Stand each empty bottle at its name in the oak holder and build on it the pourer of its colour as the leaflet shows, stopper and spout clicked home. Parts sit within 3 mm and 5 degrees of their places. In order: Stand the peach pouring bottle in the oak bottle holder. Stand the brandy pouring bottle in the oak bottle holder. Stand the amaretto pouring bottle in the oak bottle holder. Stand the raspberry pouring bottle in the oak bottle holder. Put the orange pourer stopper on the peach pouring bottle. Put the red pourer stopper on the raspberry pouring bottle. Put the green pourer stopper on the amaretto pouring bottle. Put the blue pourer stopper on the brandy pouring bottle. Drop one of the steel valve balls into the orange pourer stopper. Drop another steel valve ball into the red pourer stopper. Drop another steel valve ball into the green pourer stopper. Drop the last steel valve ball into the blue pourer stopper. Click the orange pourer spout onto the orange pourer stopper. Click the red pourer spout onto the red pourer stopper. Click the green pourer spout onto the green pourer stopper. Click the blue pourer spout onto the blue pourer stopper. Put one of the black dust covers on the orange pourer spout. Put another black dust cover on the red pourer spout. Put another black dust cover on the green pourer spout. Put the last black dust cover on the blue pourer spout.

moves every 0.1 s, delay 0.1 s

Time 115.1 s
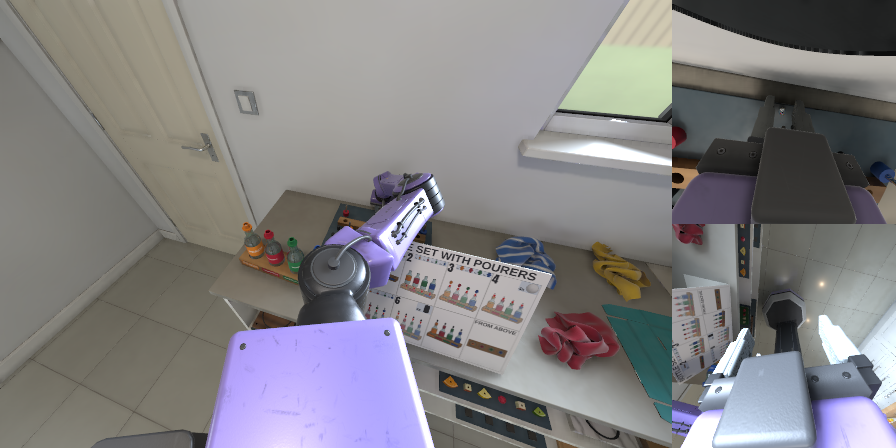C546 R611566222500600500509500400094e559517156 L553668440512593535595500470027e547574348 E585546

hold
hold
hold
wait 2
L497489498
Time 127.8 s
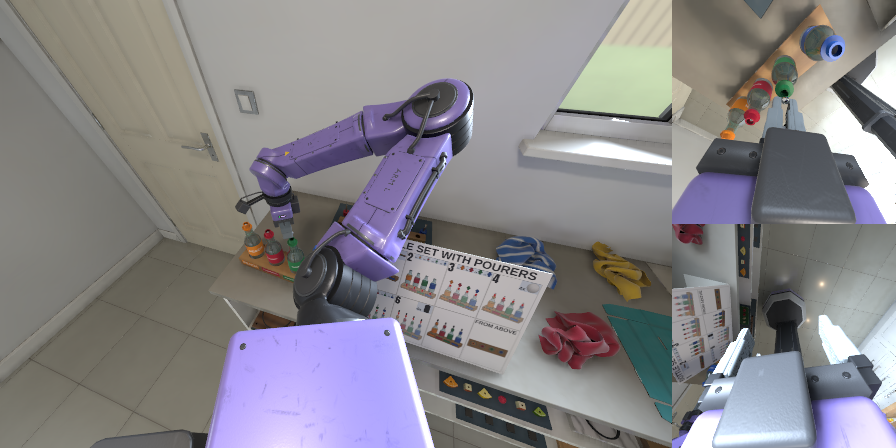C546 R611566222500600500509500400094e559517156 L466620359500600500527500404009e540530338 E585546

L500503500
hold
hold
L500503501
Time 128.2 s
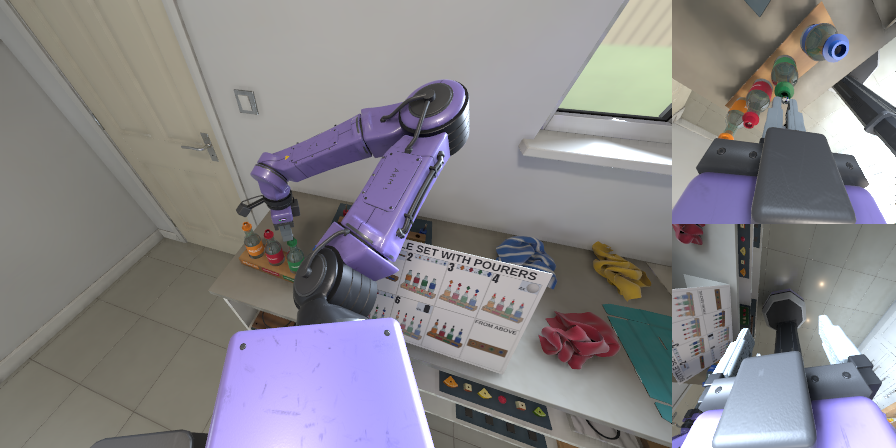C546 R611566222500600500509500400094e559517156 L466620359500600500527500404009e539530339 E585546

L501506502
L501508501
L501507500
L500505500e500504503
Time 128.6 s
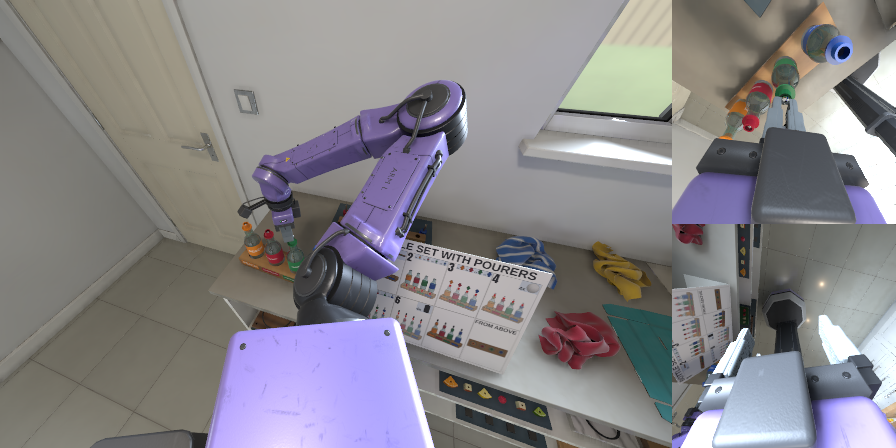C546 R611566222500600500509500400094e559517156 L466623359500600500527500404009e539530340 E585546

L500503500
hold
hold
L500501500500500500518
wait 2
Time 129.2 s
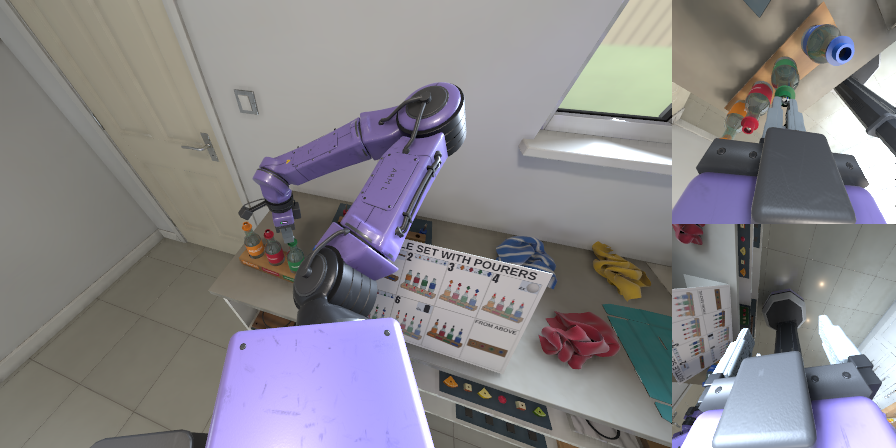C546 R611566222500600500509500400094e559517156 L466623360500600500527500404009e539531340 E585546

hold
hold
hold
hold
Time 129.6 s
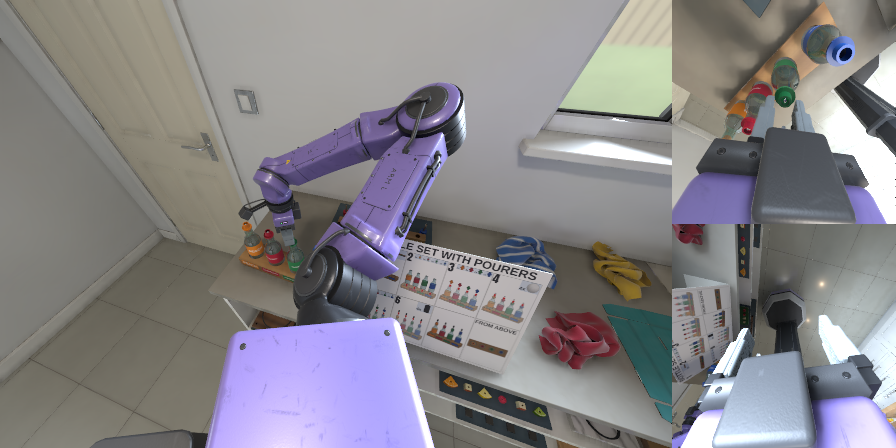C546 R611566222500600500509500400094e559517156 L466624360500600500527500404027e539531340 E585546

hold
L504491502500499500500
L511483505500497500500
L527484512500493500500
L542492518500489500500e525498472
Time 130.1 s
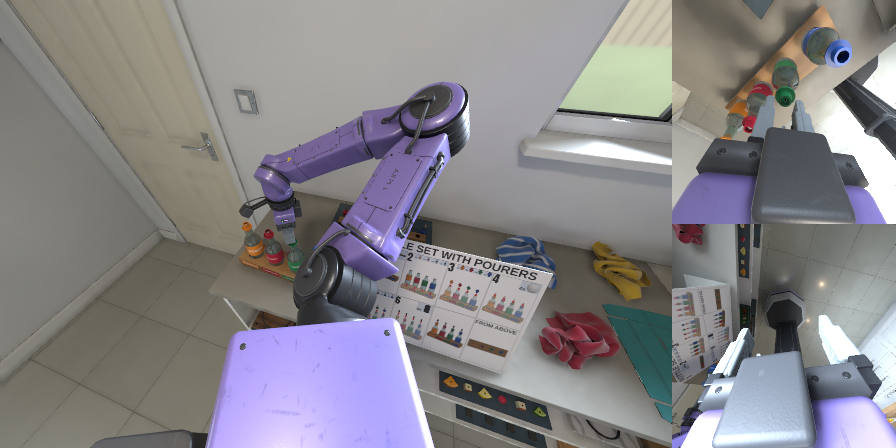C546 R611566222500600500509500400094e560517156 L470620361500600500530500405027e542530336 E585546

L553502524500486500500e527501471
L558508526499485500500e525504473
L560513527500485499500e521505477
L560516527500484499500e517506481
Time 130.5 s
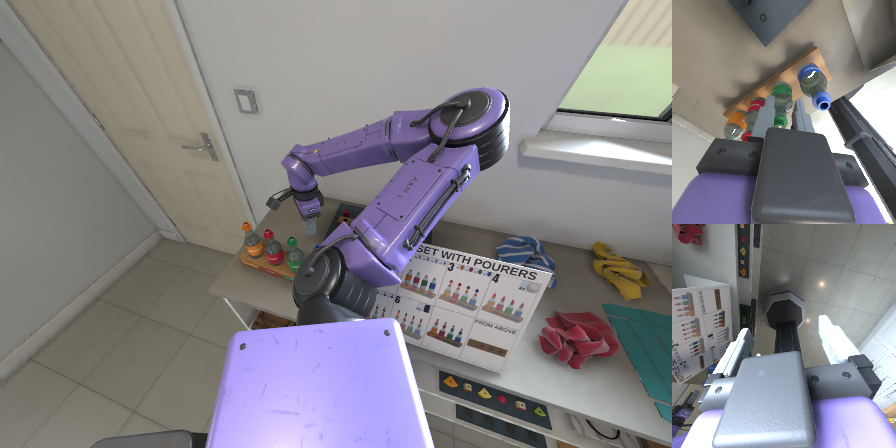C546 R611566222500600500509500400094e559517156 L486621369499600500544500410027e551531326 E585546

L559518527500484499500e515508485
L559520527500485499500e513509489
L559521527500485499500e512511493
L559521527501485499500e511513496
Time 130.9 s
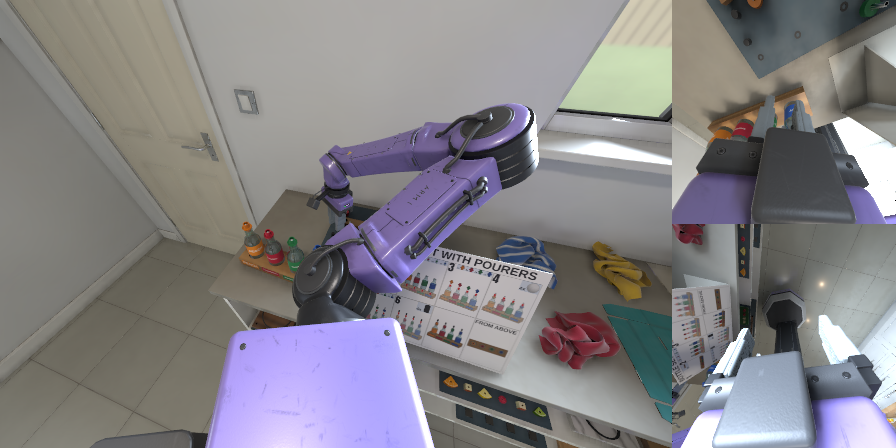C546 R611566222500600500509500400094e559517156 L507627378499600500560500420027e557534322 E585546

L559522527501485499500e510515499
L559522527501485499500e509517501
L559523527500485499500e508519504
L559523526500485499500e507521507
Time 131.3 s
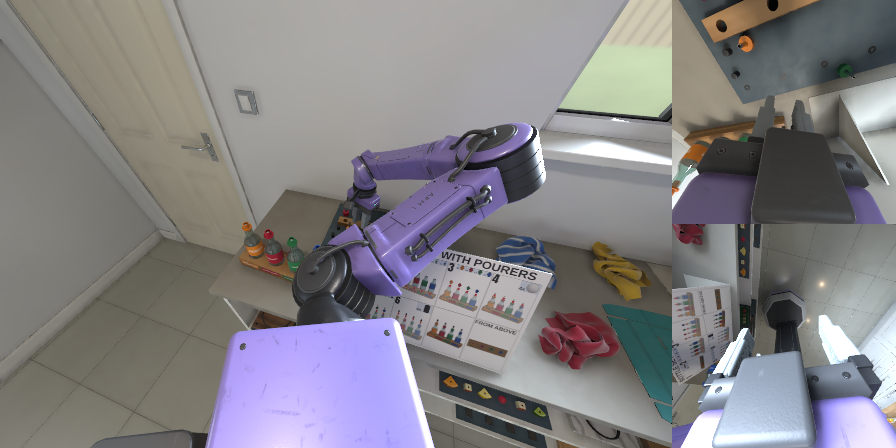C546 R611566222500600500509500400094e559517156 L530636389499600500575500434027e560540322 E585546

L558524526500484499500e506523509
L558524527501485499500e505525511
L558524527501485499500e503527514
L557525527501485499500e501529516
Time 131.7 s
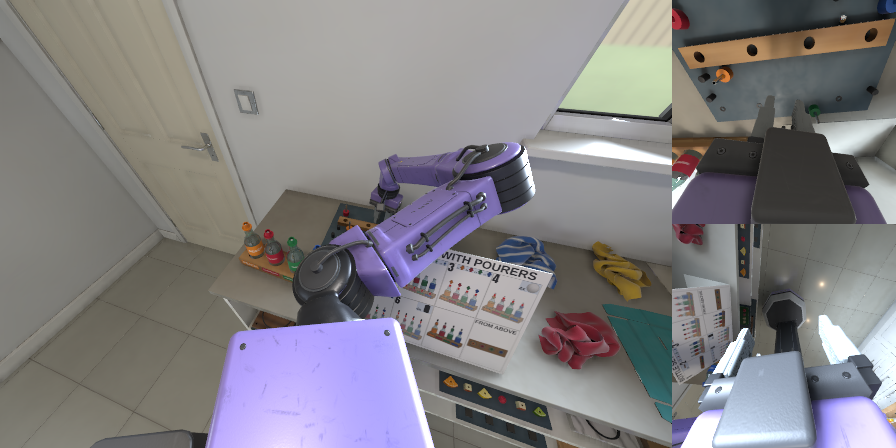C546 R611566222500600500509500400094e559517156 L550644398499600500586500449027e562549325 E585546

L557526526500485499500e499534518
L555527525500485499500
L548527522501487499500
L538526518501490499500
